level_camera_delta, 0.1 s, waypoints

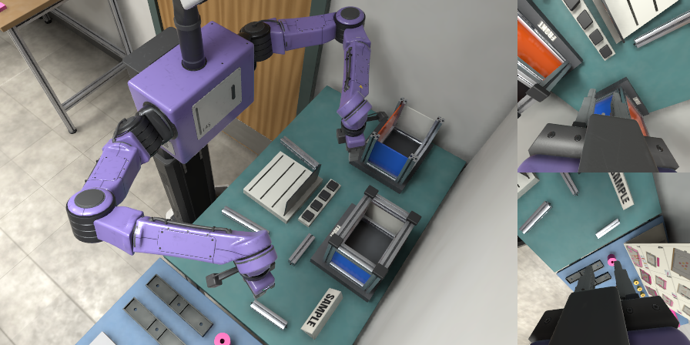R -1 941 287, 0 100 0, 53 0 -84, 38. L 302 1028 729, 18 98 1, -10 0 100, 30. Base. Camera 1239, 1 84 54, 100 -1 0

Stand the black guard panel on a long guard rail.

R500500500500500500500 L437505480503454499500 B500500500
